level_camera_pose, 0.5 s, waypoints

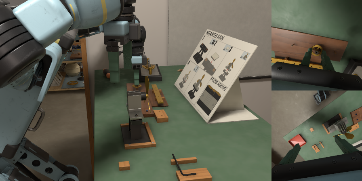R -38 185 655, -1 100 0, 21 0 98, 110. L -4 382 1173, 0 100 -1, -2 1 100, 30. Base. Camera 440, -1 34 94, 100 2 0
R490546414499600500521500598110 L499596543500600499498501600030 B500500500

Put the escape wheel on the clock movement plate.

R490546414499600500520500598110 L499597543499600500498500600030
